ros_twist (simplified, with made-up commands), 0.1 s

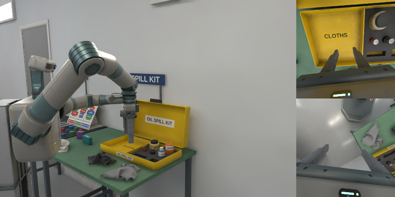R 505 -133 322, 0 0 -100, 0 100 0, 128. L 533 488 151, 1 0 -100, 71 -71 0, 55. Base. Camera 436 -1297 697, 13 98 -16, 99 -14 -1

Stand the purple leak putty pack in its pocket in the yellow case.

right_twist: {linear: {x: 0.000, y: 0.000, z: 0.000}, angular: {x: 0.00, y: 0.00, z: 0.00}}
right_gripper: {position: 0.128}
left_twist: {linear: {x: -0.155, y: 0.149, z: -0.011}, angular: {x: -0.04, y: 0.06, z: 0.10}}
left_gripper: {position: 0.058}
cmd_vel: {linear: {x: 0.000, y: 0.000}, angular: {z: 0.00}}
